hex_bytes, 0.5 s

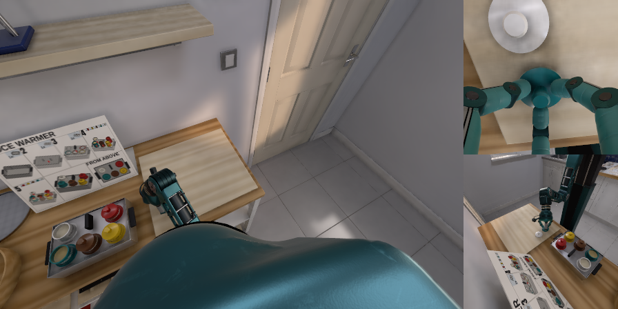R -279 704 249, 0 100 0, 98 0 -21, 25, tips 0 -21 152, 18 11 153, -18 10 153. Base. Camera 1606, 0 82 58, 100 0 0

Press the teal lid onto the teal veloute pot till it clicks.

800800800800800800FE880086D7FE7DC7EF7F78287F27FA800800800
